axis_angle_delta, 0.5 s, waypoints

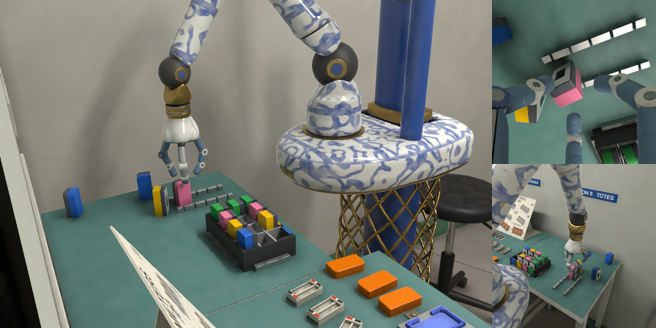R 442 -92 88, 0 0 -100, -63 77 0, 48, tips 0 -32 147, 28 16 147, -28 16 147. Base. Camera 791 946 553, -41 -83 -38, -89 46 -4

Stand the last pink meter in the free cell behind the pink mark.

position: 0.1 0.0 -1.9; gripper: 2.2; thumb: 0.0 1.2 0.0; index: -1.1 -0.7 0.0; middle: 1.1 -0.7 0.0
base: 0.0 0.0 0.0
